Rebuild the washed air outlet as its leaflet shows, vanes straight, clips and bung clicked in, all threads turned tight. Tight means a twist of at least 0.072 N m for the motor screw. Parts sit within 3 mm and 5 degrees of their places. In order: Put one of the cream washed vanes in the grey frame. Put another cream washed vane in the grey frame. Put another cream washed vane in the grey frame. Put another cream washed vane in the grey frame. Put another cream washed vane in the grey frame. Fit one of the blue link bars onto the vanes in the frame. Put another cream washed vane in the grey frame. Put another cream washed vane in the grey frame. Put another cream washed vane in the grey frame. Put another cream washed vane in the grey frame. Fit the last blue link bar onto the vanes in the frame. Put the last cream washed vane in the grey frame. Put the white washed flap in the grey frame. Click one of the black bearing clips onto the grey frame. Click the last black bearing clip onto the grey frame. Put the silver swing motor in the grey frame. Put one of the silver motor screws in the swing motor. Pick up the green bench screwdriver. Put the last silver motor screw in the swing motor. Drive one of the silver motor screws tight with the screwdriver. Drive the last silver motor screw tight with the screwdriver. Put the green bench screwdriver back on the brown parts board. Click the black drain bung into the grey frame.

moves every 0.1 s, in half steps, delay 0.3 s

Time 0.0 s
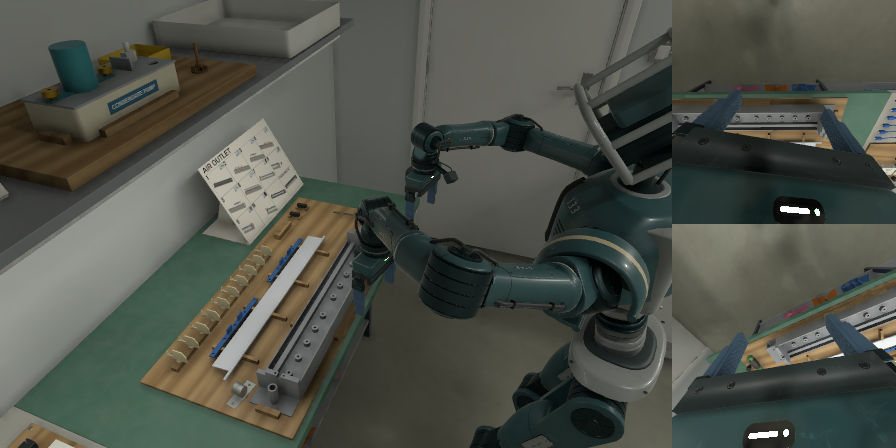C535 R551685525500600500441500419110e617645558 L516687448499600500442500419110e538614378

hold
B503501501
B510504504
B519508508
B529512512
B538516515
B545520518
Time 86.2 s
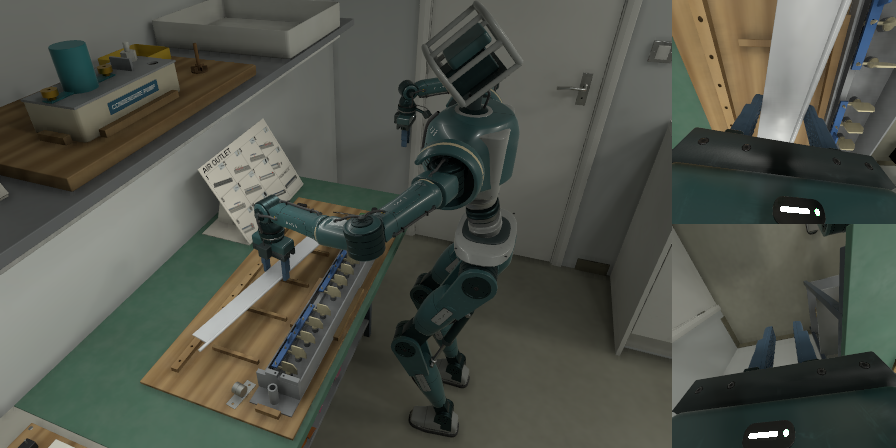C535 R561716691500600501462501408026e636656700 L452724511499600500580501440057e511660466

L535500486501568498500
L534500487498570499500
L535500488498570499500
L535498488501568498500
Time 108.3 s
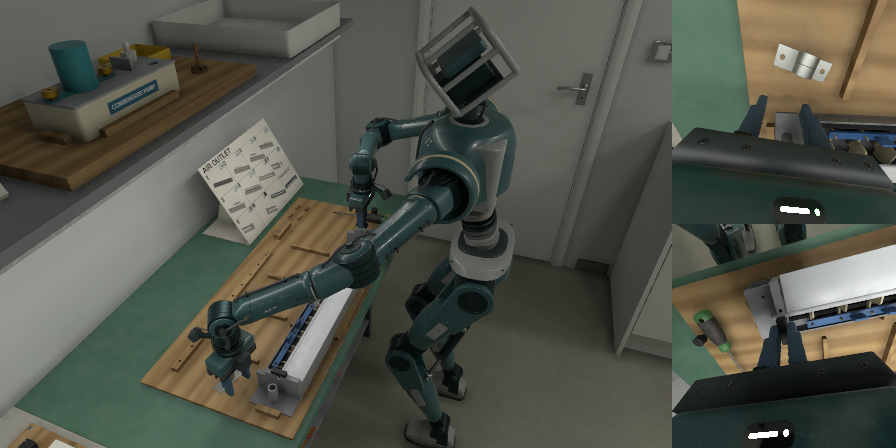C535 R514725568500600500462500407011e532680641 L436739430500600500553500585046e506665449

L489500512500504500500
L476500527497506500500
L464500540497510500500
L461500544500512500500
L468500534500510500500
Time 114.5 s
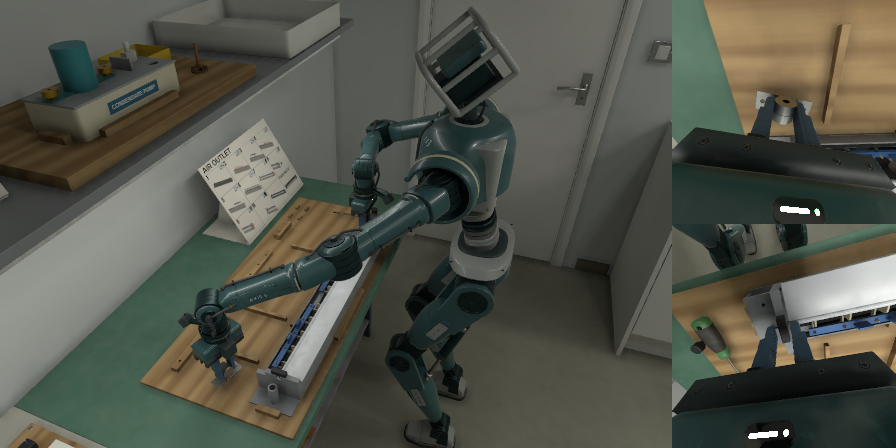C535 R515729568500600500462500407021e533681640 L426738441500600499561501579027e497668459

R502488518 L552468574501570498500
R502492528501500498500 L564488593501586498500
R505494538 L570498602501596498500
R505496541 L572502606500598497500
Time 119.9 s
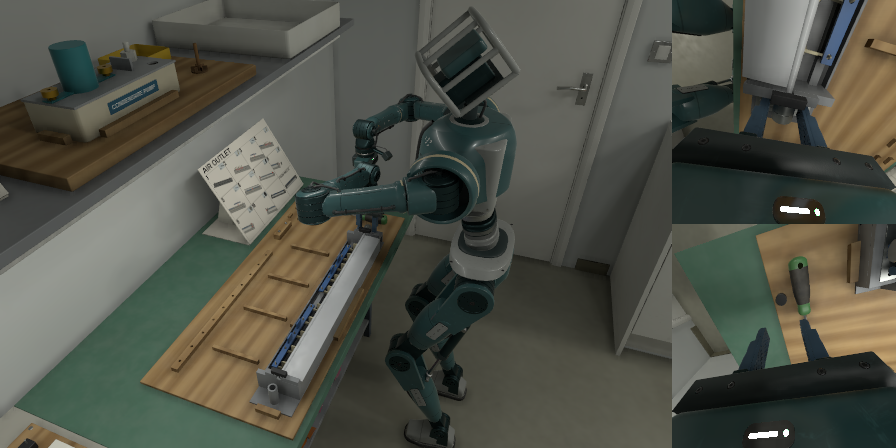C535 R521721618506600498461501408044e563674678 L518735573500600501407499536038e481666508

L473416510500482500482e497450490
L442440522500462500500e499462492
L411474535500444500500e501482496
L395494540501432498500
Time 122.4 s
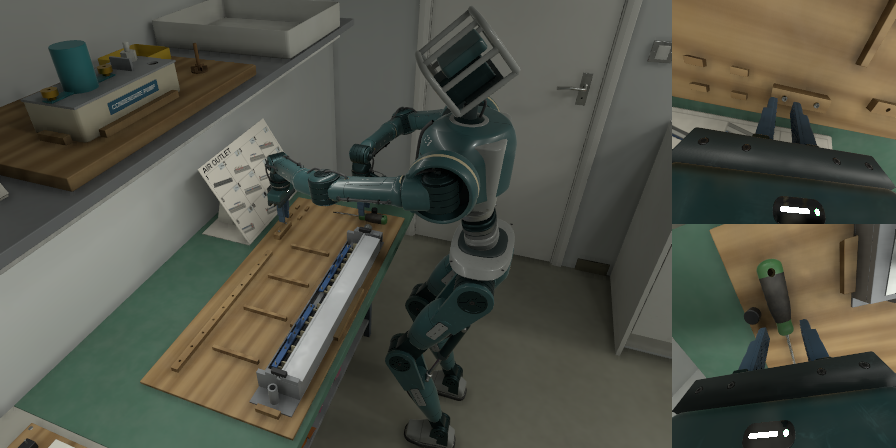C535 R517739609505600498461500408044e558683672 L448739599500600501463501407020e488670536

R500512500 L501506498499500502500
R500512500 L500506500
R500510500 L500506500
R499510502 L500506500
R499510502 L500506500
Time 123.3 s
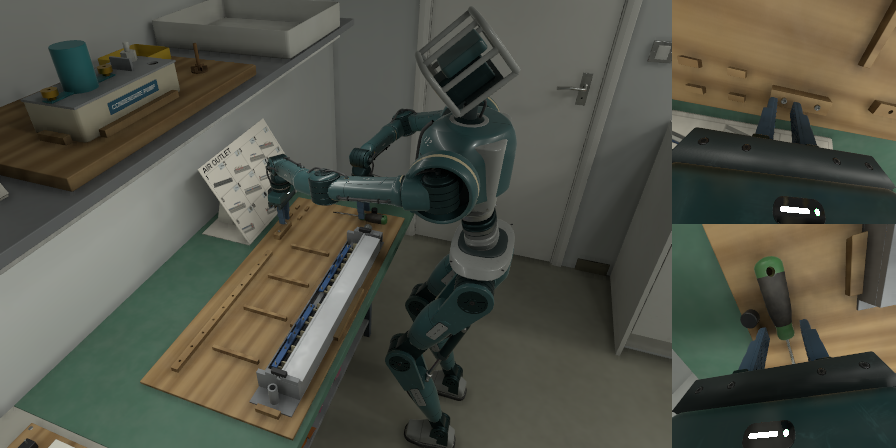C535 R517743609505600498462500408044e558685671 L448741599499600500463500407020e488670537

R501512498 L500506500
R500510500 L500506500
R500510500 L502506501
L502504501
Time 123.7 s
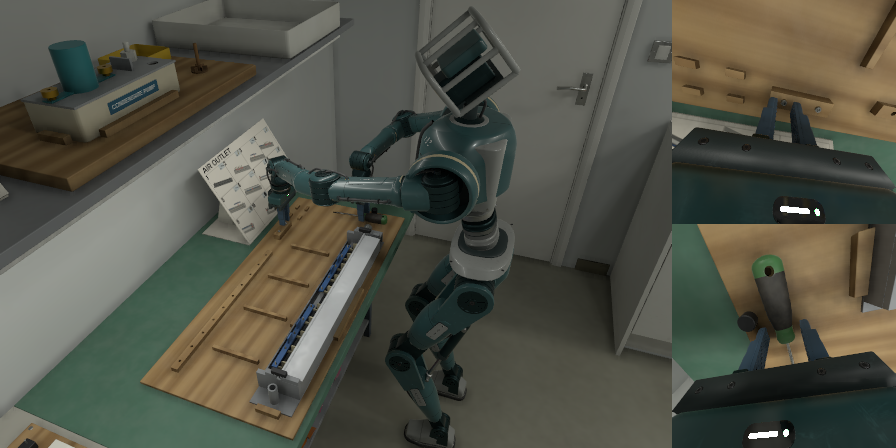C535 R517745609505600498462500408044e559686671 L448742599499600500463500407020e488671537

R500502500 L500502500
R500500500500500500460 L500500500500500500480
R500500500500500500460 L500500500
R500500500500500500460
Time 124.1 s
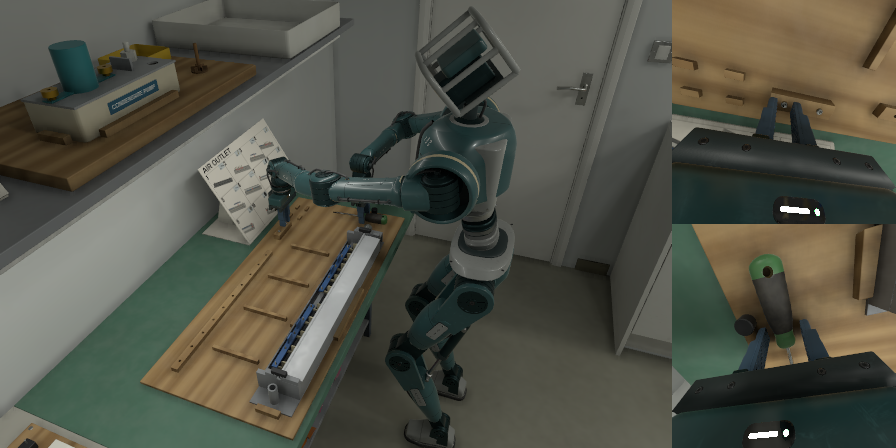C535 R517747609505600498462500408044e559687671 L448743599499600500463500407020e489672537

hold
hold
hold
hold
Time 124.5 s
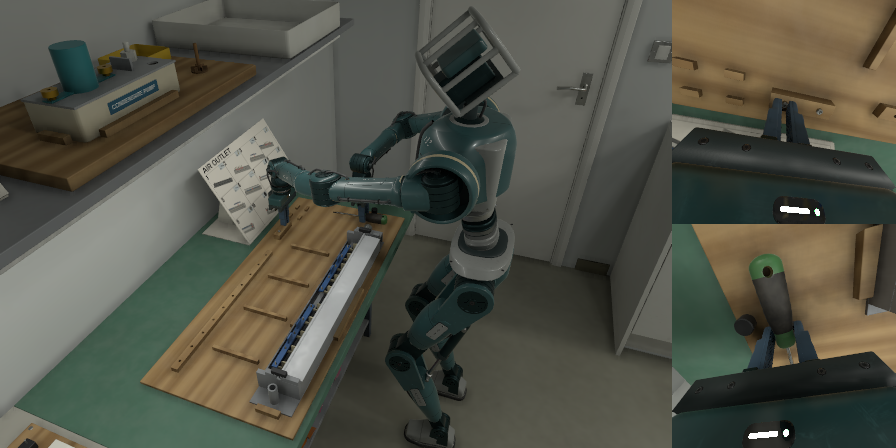C535 R517747609505600498462500408027e559687671 L448743599499600500463500407008e489672537

hold
R500480500 L500488500
R500456503 L500472500
R503432512 L500452500
R510418524 L501436498
R513416534 L507414497
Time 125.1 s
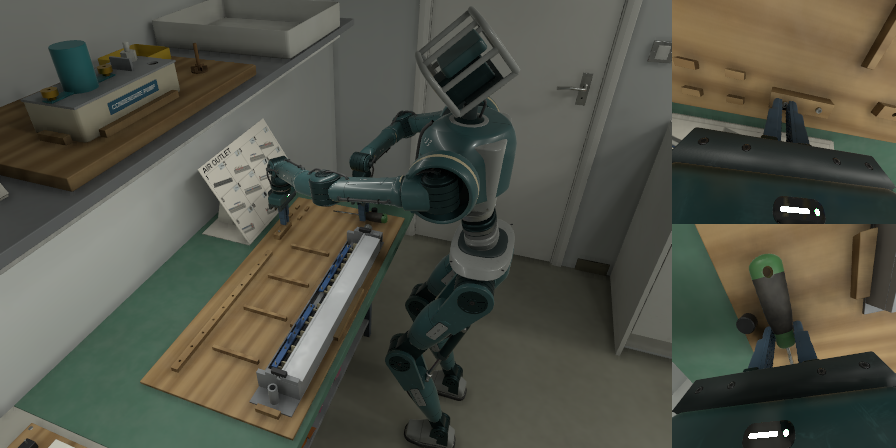C535 R517743609505600498462500408026e558685671 L448740599499600500463500407008e488670536

R515424538 L517404493e484446471
R512444531 L551428480e478454448
R508466520 L585464467e478470428
R504484508 L602490460
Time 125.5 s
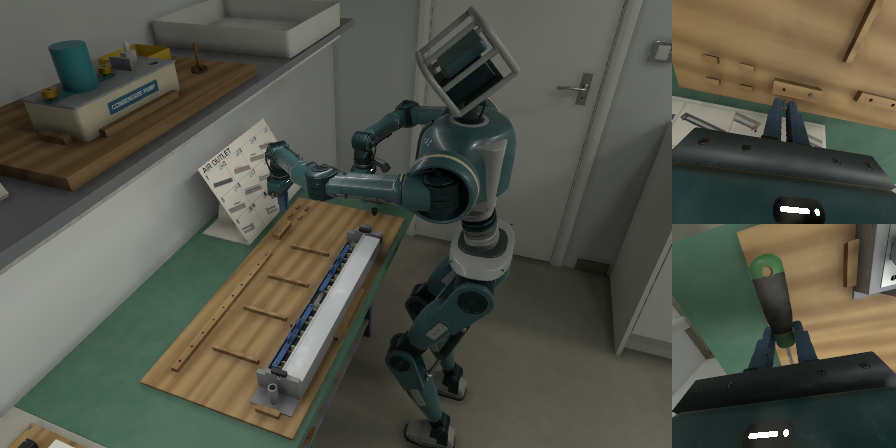C535 R519728615505600498461500408026e561678675 L449726599499600501463500407008e486665533

L608498459500500497500
L611502459
L611502459
L611502459e497498463
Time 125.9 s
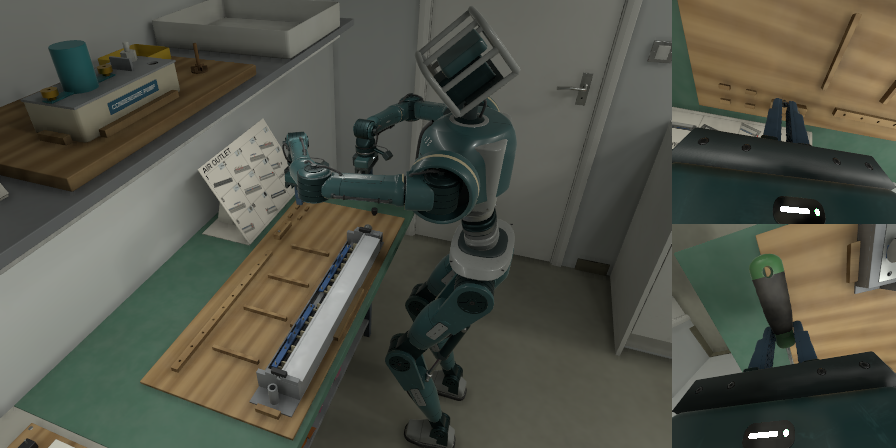C535 R521721619505600498462500408026e564674679 L467718592498600501463500407008e482657520

L611502459e499496474
L610506460e500498483
L603516463e500506493
L574542472500500497500
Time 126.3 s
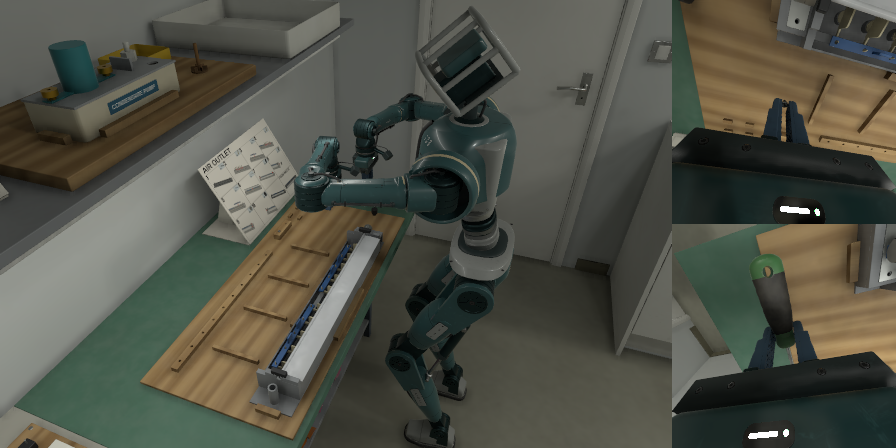C535 R521721619505600498462500408026e564674679 L490718583499600501463500407008e481657509

L543564484
L518560496
L506544499
L500522500
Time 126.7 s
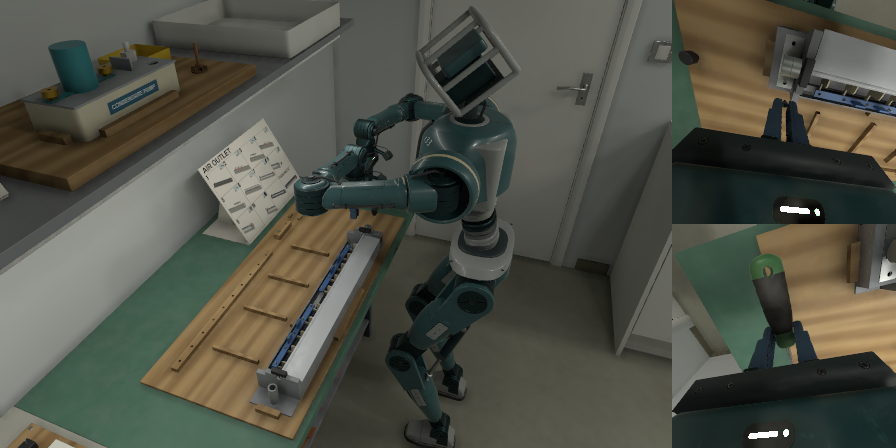C535 R521721619505600498462500408026e564674679 L509724576499600501463500407008e481658507

L500508500
hold
L500500500
hold
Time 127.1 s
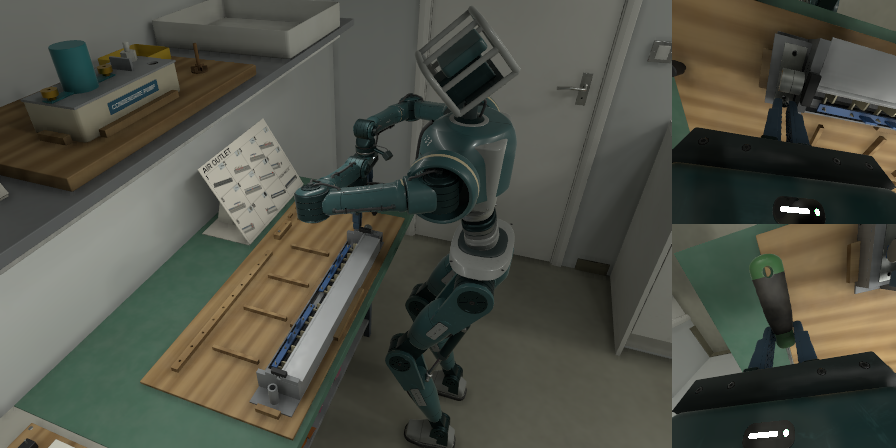C535 R521721618505600498462500408026e564674679 L510732576500600501463501407008e481664508

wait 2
L500502500499500502500
L500504503499500504500
L499508504501500506500
L499508502
L500510500
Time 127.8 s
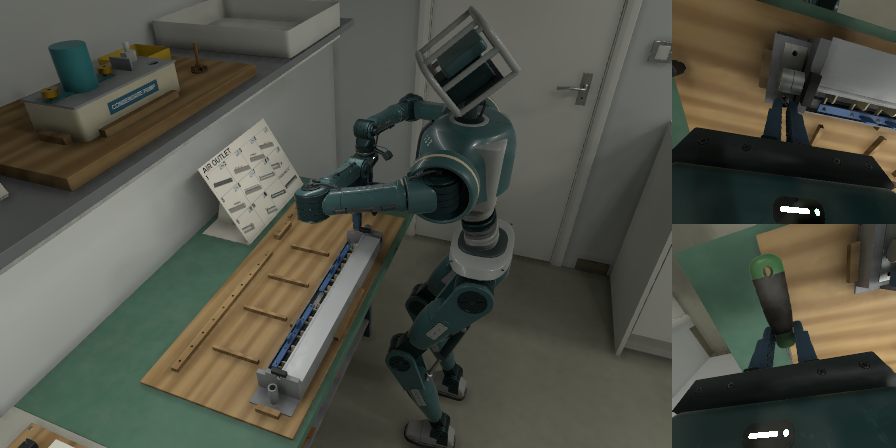C535 R521721618505600498462500408026e564674679 L510732576499600500463500407008e481664508

L500510500
L500508500
L500508500
L500508500
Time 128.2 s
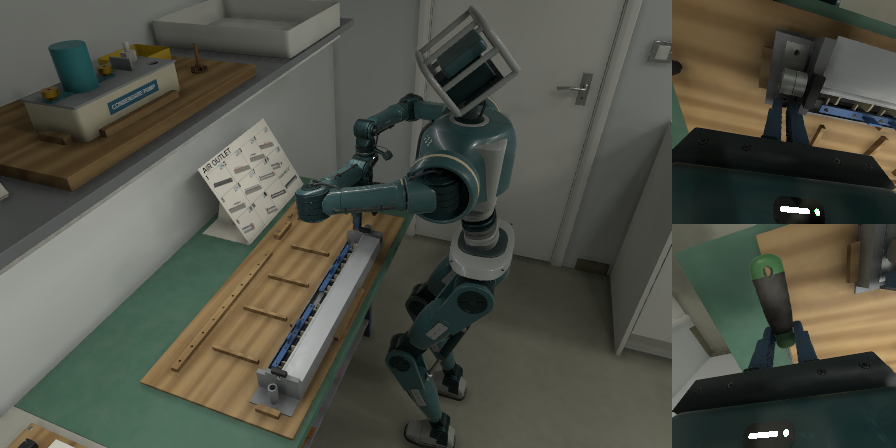C535 R521721618505600498462500408026e564674679 L510734576497600501463500407008e481665509

hold
hold
L500500500500500500510
L500500500500500500505
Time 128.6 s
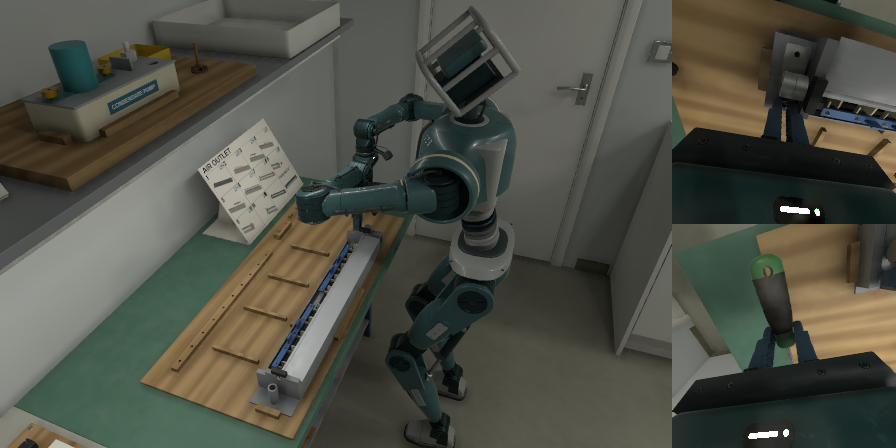C535 R521721618505600498462500408026e564674679 L510736576497600501463500407008e481666509

hold
hold
R500500500
hold
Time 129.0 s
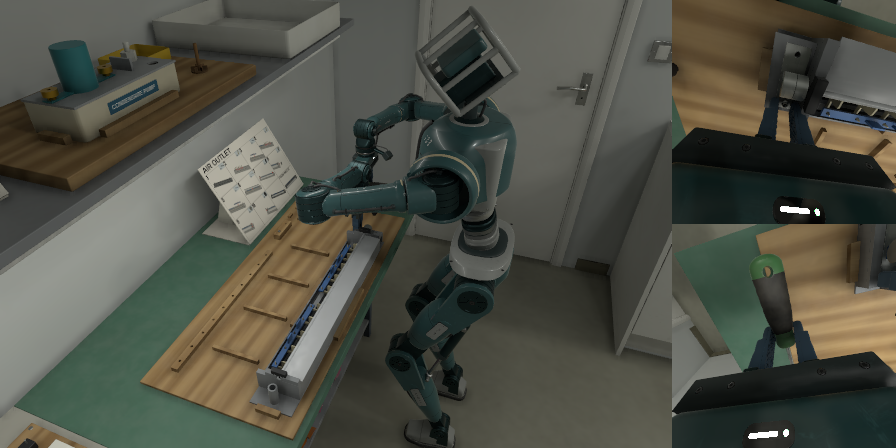C535 R521721619505600498462500408026e564674679 L510736577497600501463500407016e481666509

hold
L500476500
L497450500
L485426504e496452492
L467420506500500500507
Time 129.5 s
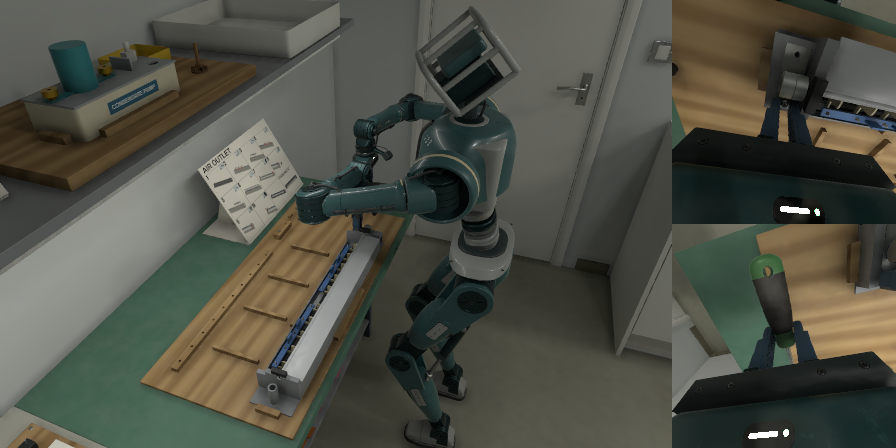C535 R521721619505600498462500408026e564674679 L510735576497600501463499407013e481666509

L430444512
L400476517498500499500
L386496519
L383500519
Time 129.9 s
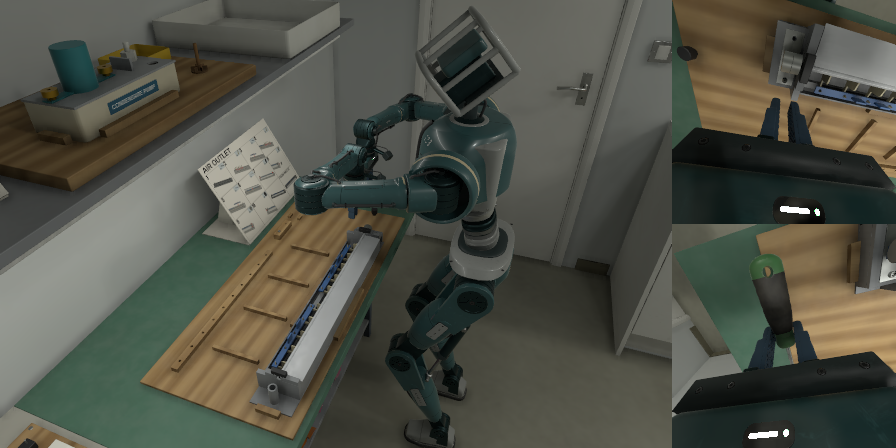C535 R521721619505600498462500408026e564674679 L502719578497600501463500407020e481657506

L383500519500500500500e500500514
L380500520e500500524
L380502520500500500500e502502536
L383506519e502504548
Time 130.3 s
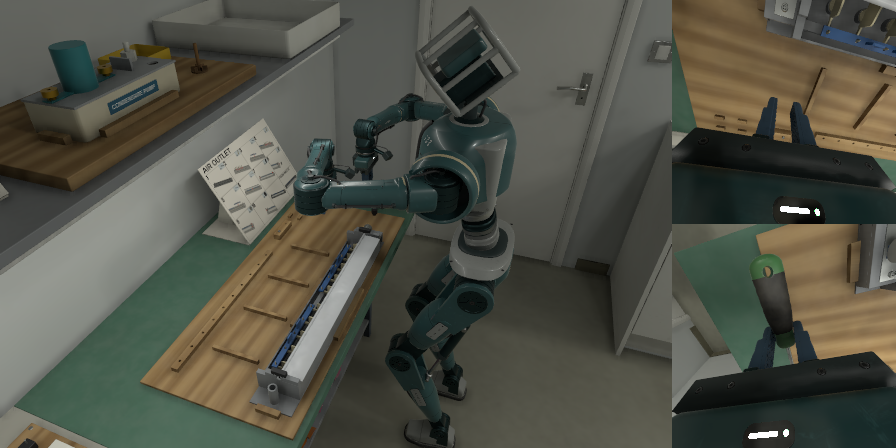C535 R521721619505600498462500408026e564674679 L480718581498600500463499407020e481657506

L391518518500500500500
L405538516
L441568510
L477590505
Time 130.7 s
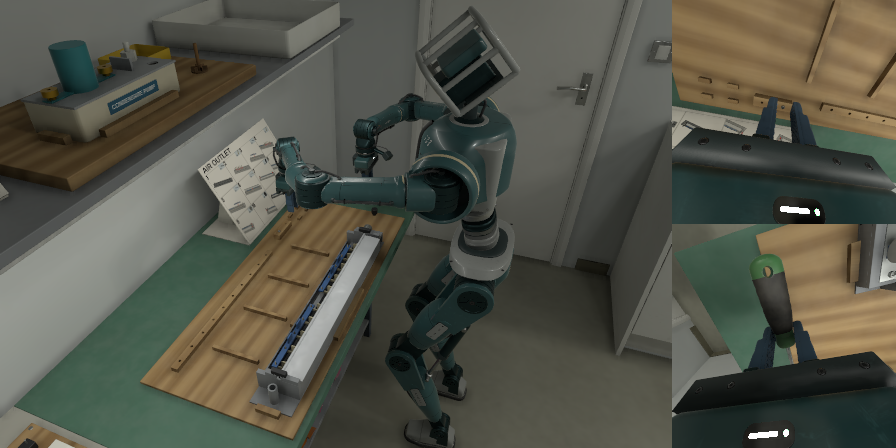C535 R521721619505600498462500408026e564674679 L455719585500600500463500407020e481657513

L496580502
L500554500
L500526500
hold
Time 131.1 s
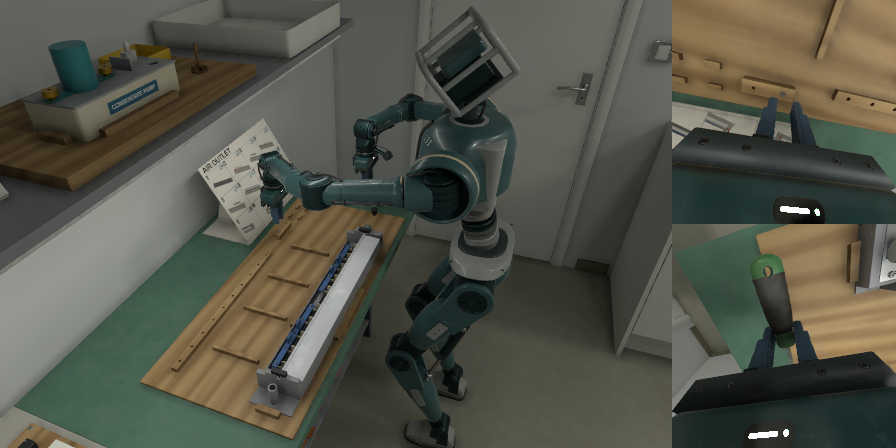C535 R521721619505600498462500408026e564674679 L445735586500600500463500407020e483667524

hold
hold
hold
L500512503
L500522503503502500500
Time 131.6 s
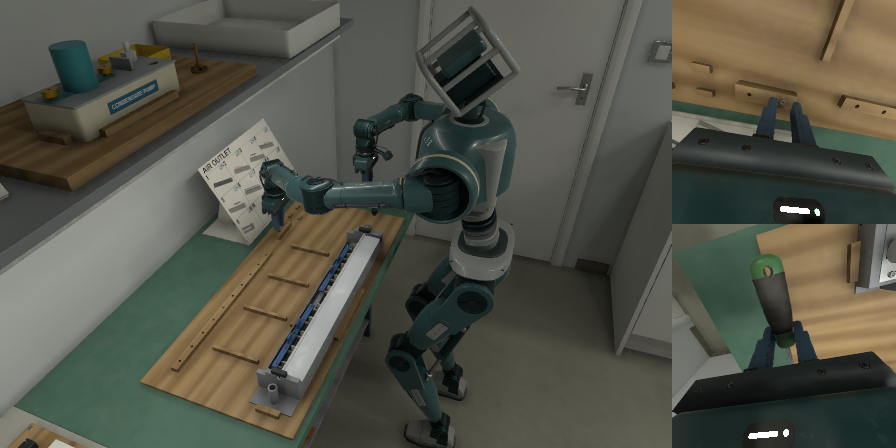C535 R521721619505600498462500408026e564674679 L445739586499600500463499407020e484669524

L502522501
L500516500
hold
hold
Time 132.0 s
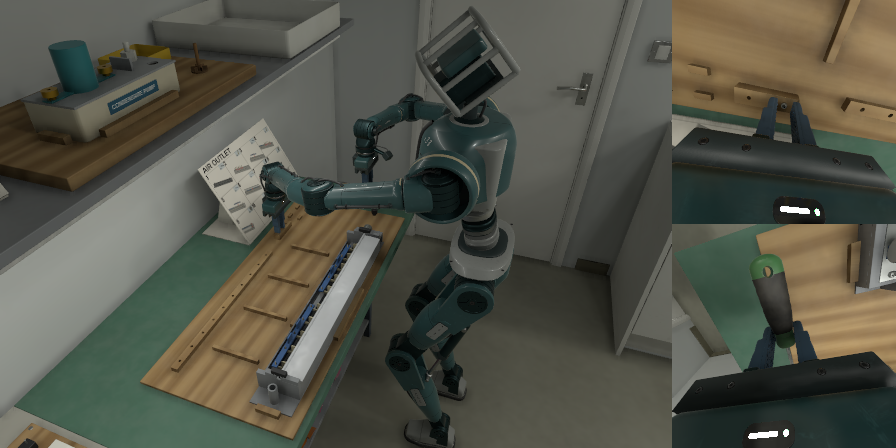C535 R521721619505600498462500408026e564674679 L445742587499600501462500407020e484670524

L500500500500500500480
hold
hold
hold
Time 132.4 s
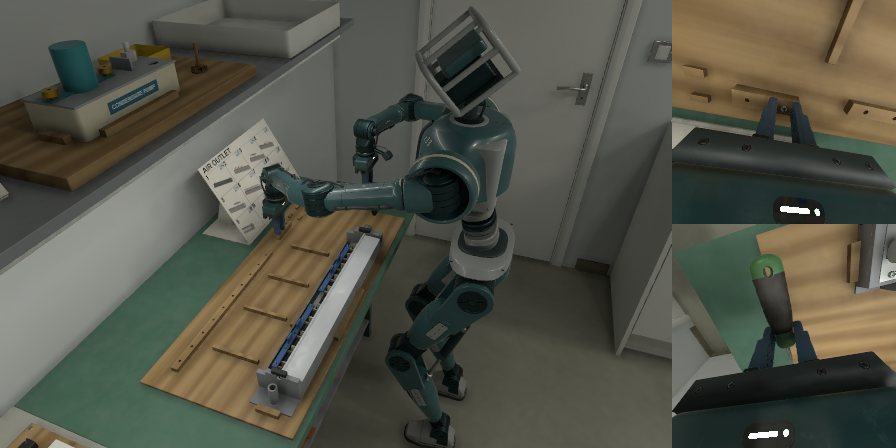C535 R521721619505600498462500408026e564674679 L445743587499600501462501407020e484672524

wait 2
L500488500
L500472500e495478497
L500450500
L503434500
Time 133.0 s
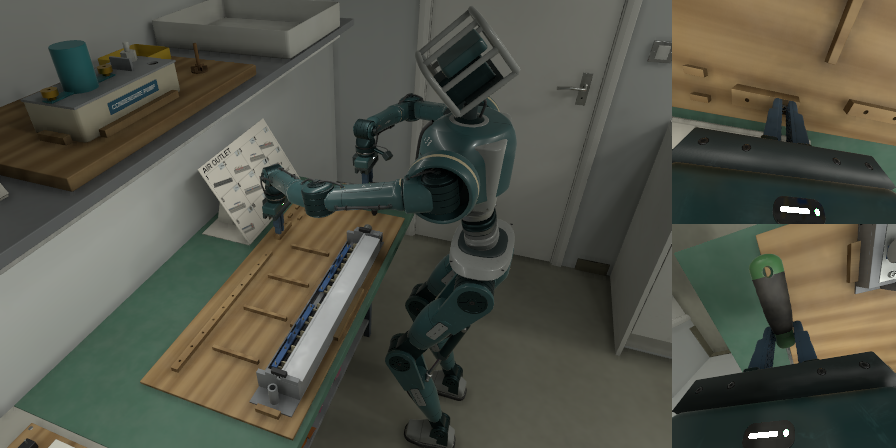C535 R521721619505600498462500408026e564674679 L445743587499600501462501407008e484672524

L511416498
L526410494
Re498500499 L561436487e491460454
L596470480498498499500
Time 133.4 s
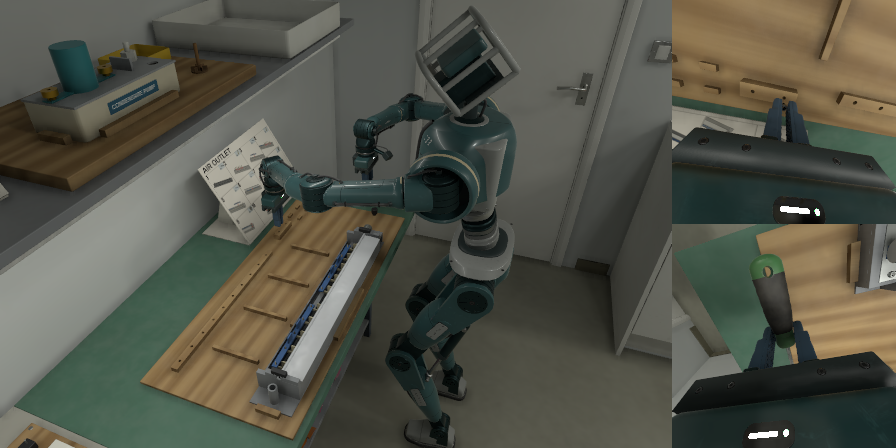C535 R521721619505600498462500408026e564674679 L445733587499600501462501407008e483666522

L612492474
L616500475
L618502476e498494464
L615502477
